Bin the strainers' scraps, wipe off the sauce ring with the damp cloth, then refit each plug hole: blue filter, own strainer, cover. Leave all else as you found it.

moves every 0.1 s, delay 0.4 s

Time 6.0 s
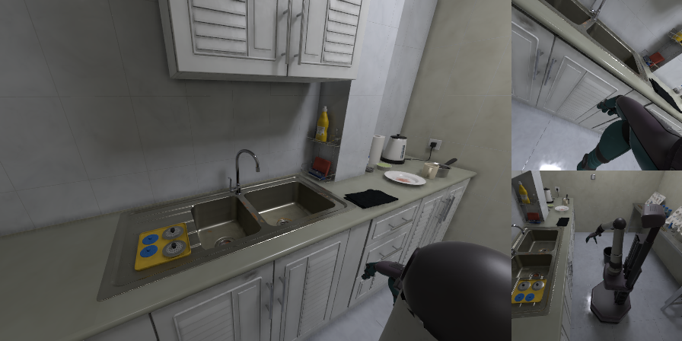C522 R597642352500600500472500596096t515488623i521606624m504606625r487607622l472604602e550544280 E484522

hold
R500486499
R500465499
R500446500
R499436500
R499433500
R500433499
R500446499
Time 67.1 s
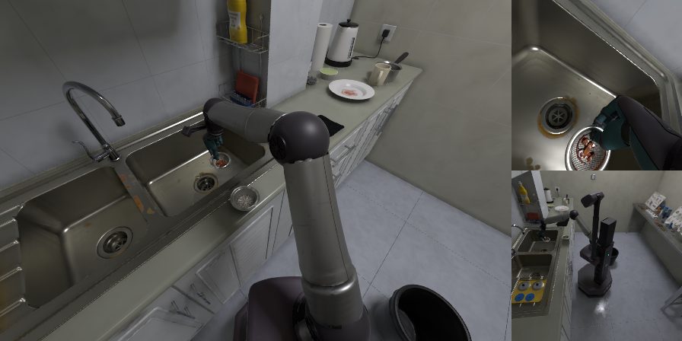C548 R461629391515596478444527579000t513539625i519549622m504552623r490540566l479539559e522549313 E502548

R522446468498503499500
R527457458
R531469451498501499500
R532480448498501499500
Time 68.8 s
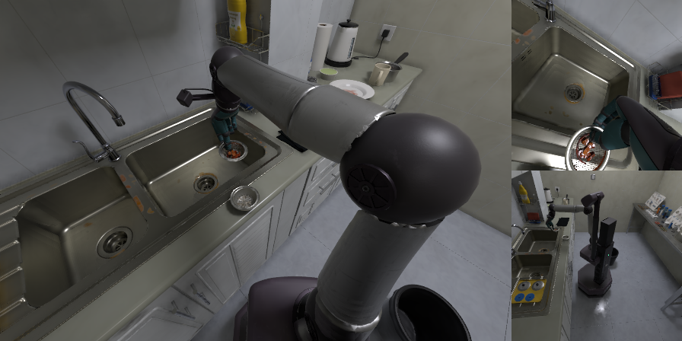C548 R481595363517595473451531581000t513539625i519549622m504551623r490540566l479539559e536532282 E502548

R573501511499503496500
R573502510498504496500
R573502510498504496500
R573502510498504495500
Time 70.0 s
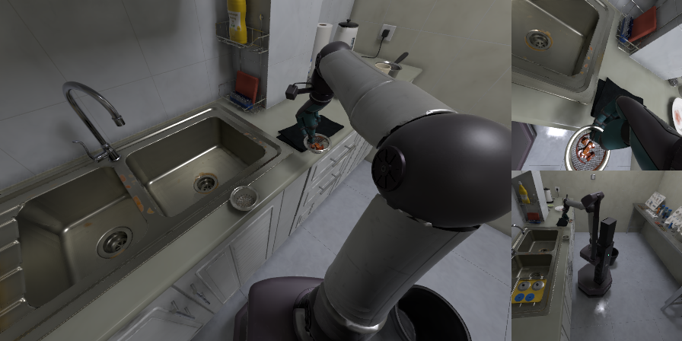C548 R548597374526591467465541584000t513539625i519549622m504551623r490540566l479539559e544531281 E502548

R573503509499503495500
R573505503499504495500
R572507496499504495500
R568511485499503493500
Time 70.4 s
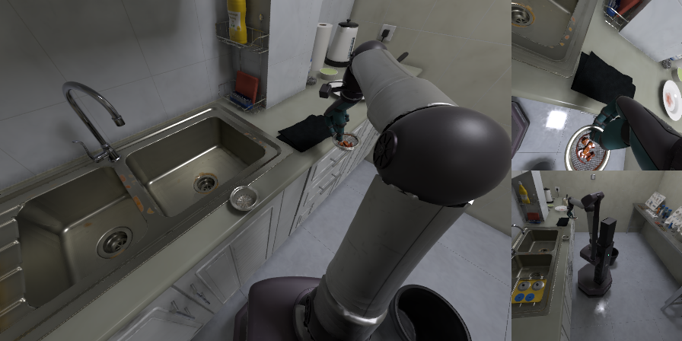C548 R575598379529589464471544585000t513539625i519549622m504551623r490540566l479539559e550534290 E502548

R564516475500502492500
R557520464500502490500
R552522456500502490500
R547524451500502490500
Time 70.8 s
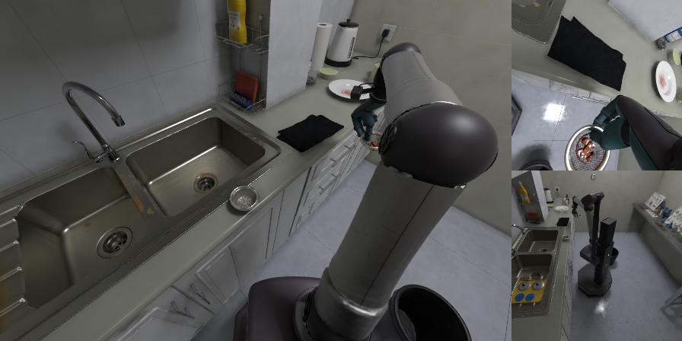C548 R599600378532586462477547586000t513539625i519549622m504551623r490540566l479539559e556537295 E502548

R544525449500501490500
R543525448501501490500
R543525447501501490500
R543526447500501490500
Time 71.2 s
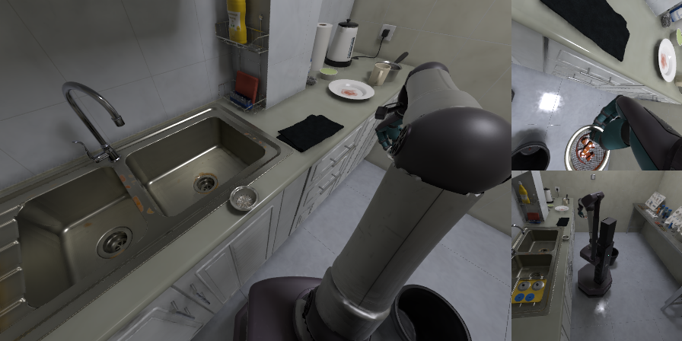C548 R615606368540583461483549586000t513539625i519549622m504551623r490540566l479539559e557536292 E502548

R543526447500501490500
R543526447500501490500
R543525447501501490500
R543526447500501490500
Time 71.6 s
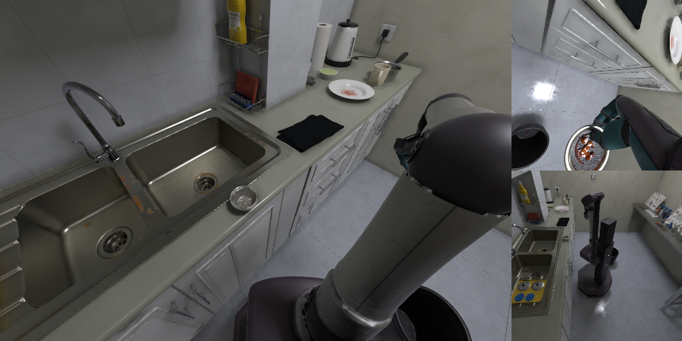C548 R632615349549578461491549586000t513539625i519549622m504551623r490540566l479539559e557533284 E502548

R543526447500502490500
R543526448500502490500
R543526448501501490500
R543526447501501491500
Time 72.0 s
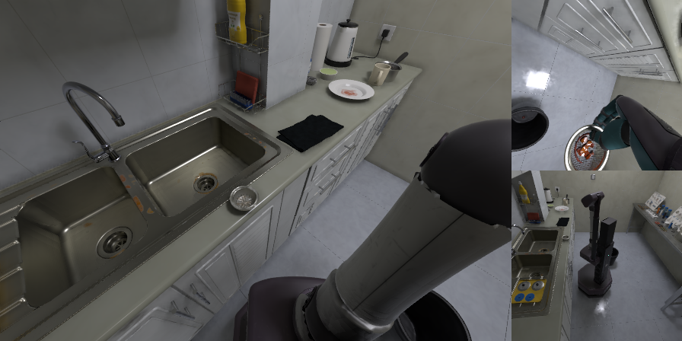C548 R647624332557572460497550587000t513539625i519549622m504551623r490540566l479539559e559533281 E502548

R543526447500501491500
R543527448500501491500
R543529449500501492500
R542531449500501492500
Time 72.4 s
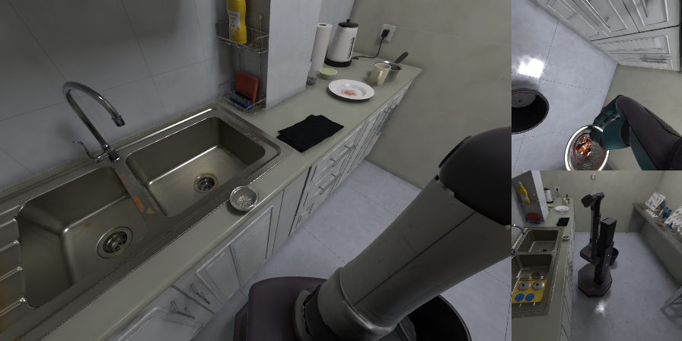C548 R661632317563566460504549587000t513539625i519549622m504551623r490540566l479539559e563534281 E502548

R542533450500501491500
R540537452500501490500
R537538456501501490500
R526528469501501493500
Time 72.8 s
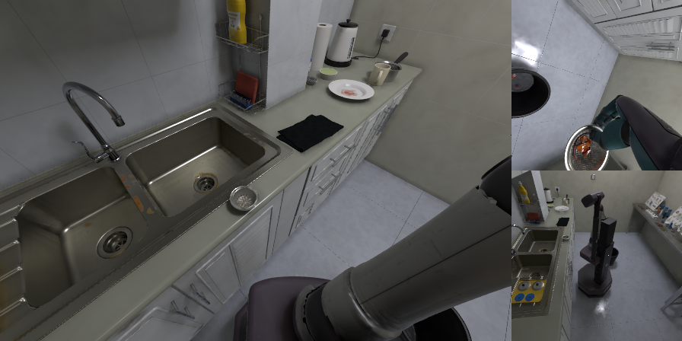C548 R677642298569560459510549587000t513539625i519549622m504551623r490540566l479539559e578538276 E502548

hold
R504504495
hold
hold
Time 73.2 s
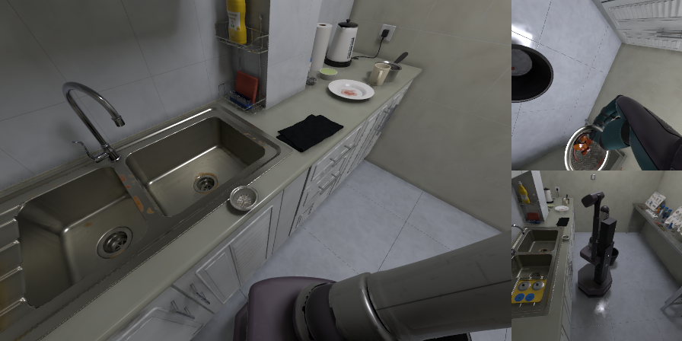C548 R689653285574553458516547587000t513539625i519549622m504551623r490540566l479539559e590544268 E502548

hold
hold
hold
R498499500
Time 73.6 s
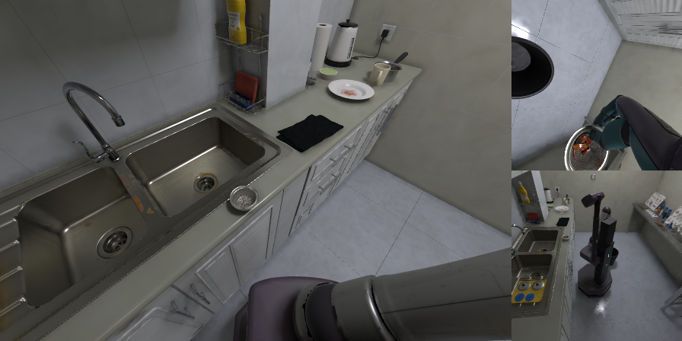C548 R691655283575552458517546587000t513539625i519549622m504551623r490540566l479539559e594547265 E502548

hold
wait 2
R508514491500501494500
R516529483499502489500
R518538480499503483500e536532500
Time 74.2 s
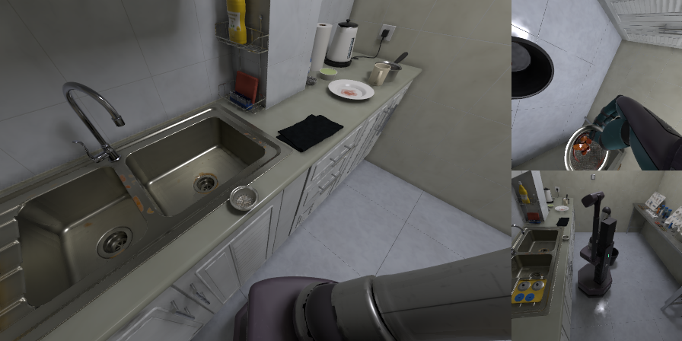C548 R691655283575552458517546587000t513539625i519549622m504551623r490540566l479539559e594547265 E502548

R514536485498504479500e536535506
R508532490498504476500e535539513
R505532494497505475500e536545518
R504538496497505475500
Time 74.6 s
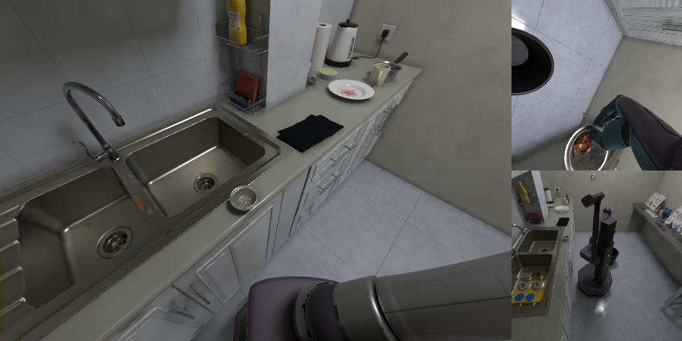C548 R695662279578544457523545587000t513539625i519549622m504551623r490540566l479539559e601552265 E502548

R504544498497505475500
R504551499497505475500e540581519
R504554500497504475500e535590517
R504547499497505475500e526587515
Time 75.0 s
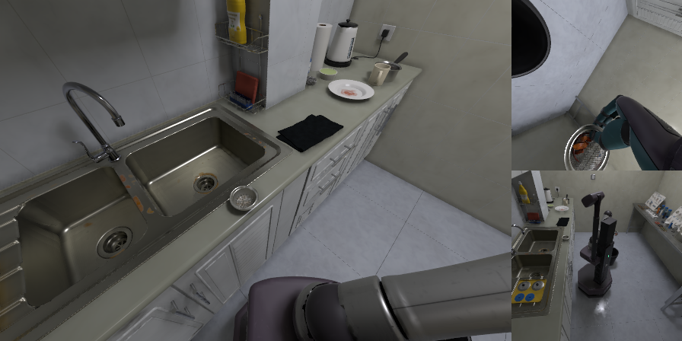C548 R698671276584524452537539584000t513539625i519549622m504551623r490540566l479539559e610562268 E502548

R503537499496505475500e517582514
R503525499495506475500e509571513
R503517499495507476500e505565511
R504512500495507476500
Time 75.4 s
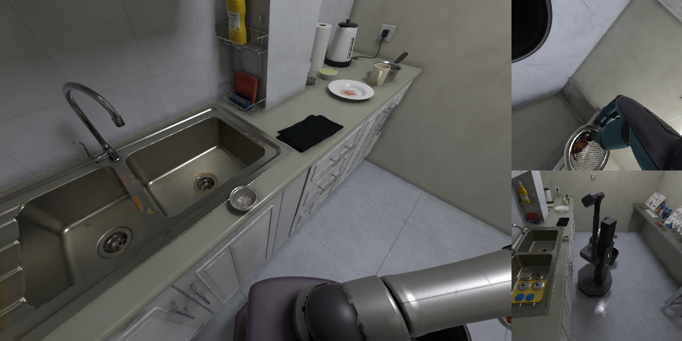C548 R697688272584496447552527581000t513539625i519549622m504551622r490540566l479539559e622593272 E502548

R505509499495506476500
R504506499494504476500
R503504499494502476500
R502502499494501476500
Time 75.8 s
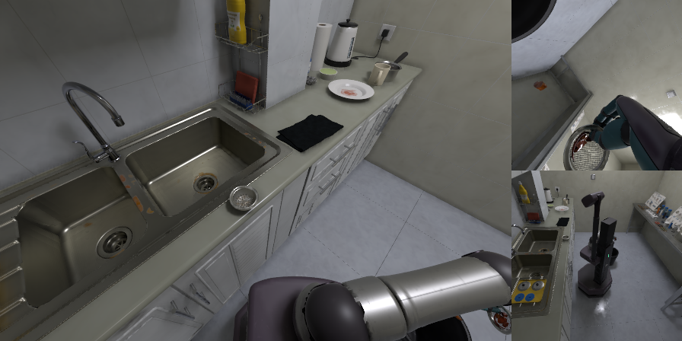C548 R702695275577474442563517576000t513539625i519549622m504551622r490540566l479539559e627611278 E502548

R502501499494500477500
R501500500495500484500
R500499500
hold
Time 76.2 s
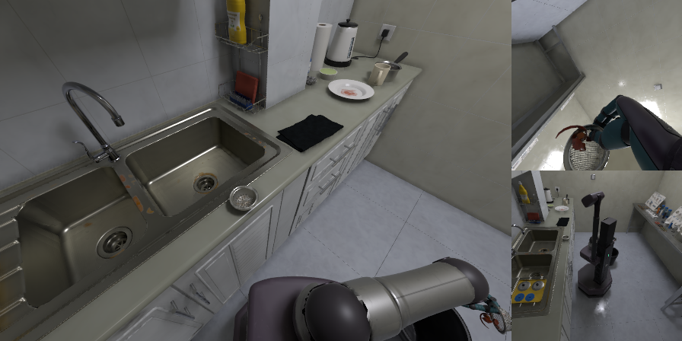C548 R703696275564451441569503572000t513539625i519549622m504551622r490540566l479539559e626631281 E502548

hold
hold
R500475500
R500459500e512456502
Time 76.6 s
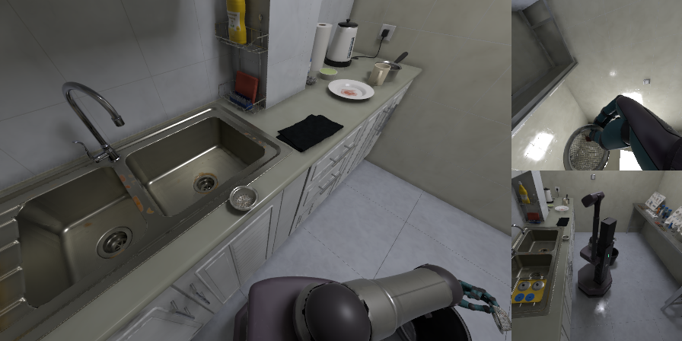C548 R703695275554437443569494572000t513539625i519549622m504551622r490540566l479539559e622645281 E502548

R500479500e507479498
R499513499
R499508499
R499482500
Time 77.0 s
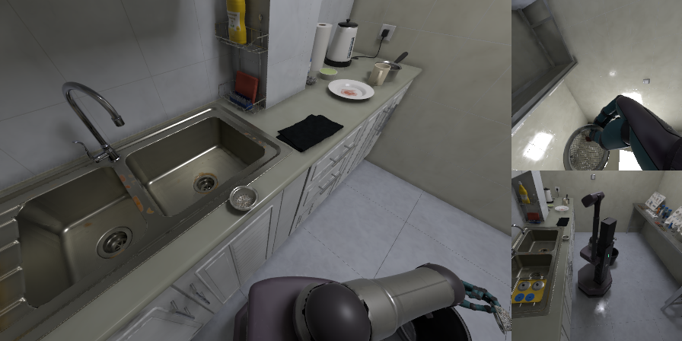C548 R703690275554437444569494572000t513539625i519549622m504551622r490540566l479539559e624638281 E502548

R499490500
R499520500
R499533499
hold
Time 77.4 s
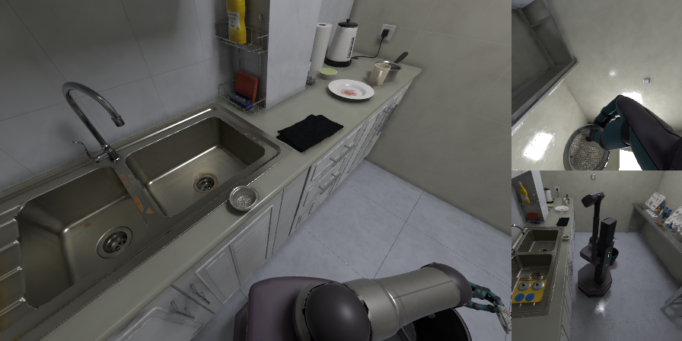C548 R703691275554437443569494572000t513539625i519549622m504551622r490540566l479539559e623640280 E502548

hold
hold
R499500500
hold
